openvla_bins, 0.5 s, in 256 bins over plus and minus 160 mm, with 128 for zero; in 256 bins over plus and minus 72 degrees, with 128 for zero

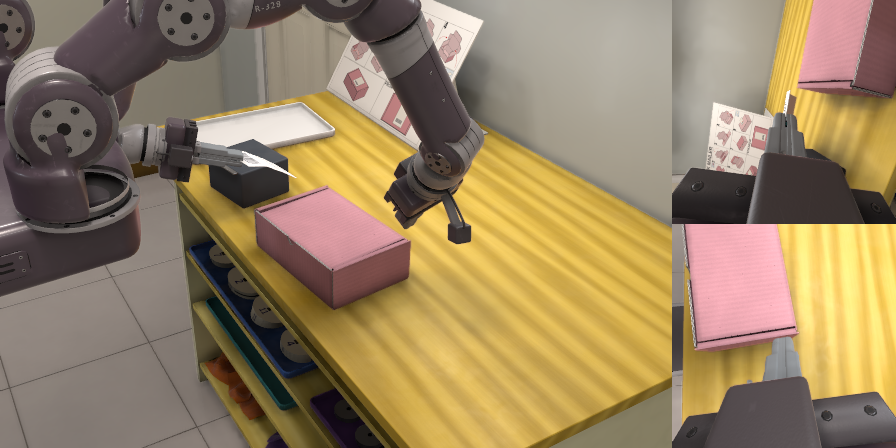R 105 -11 1185, -17 40 90, 81 -47 36, 0. L -173 -113 1352, 94 12 31, -23 91 34, 0. Base. Camera 737, -1 -86 -51

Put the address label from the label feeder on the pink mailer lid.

128 128 127 128 128 128 0 198 160 69 122 126 137 0 128 128 128
